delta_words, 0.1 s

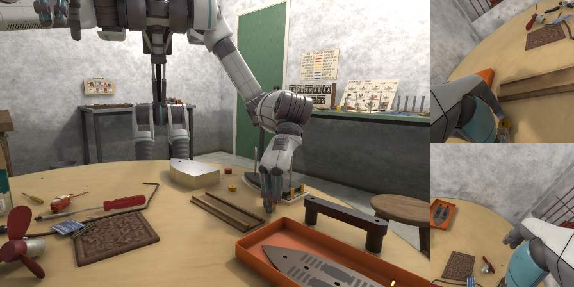R -310 -132 563, 0 100 0, 25 0 -97, 119, tips 21 -14 152, 30 130 154, 6 130 155. L 139 270 575, 0 100 0, 40 0 92, 7, tips 22 -38 153, 23 -78 155, 8 -54 87. Base. Camera 291, 0 21 98, 100 0 0

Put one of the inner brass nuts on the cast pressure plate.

R right 0i500500500m500500500 L up 16 tipaway 0 close 7t500491498i501509498m500500496 B500500500
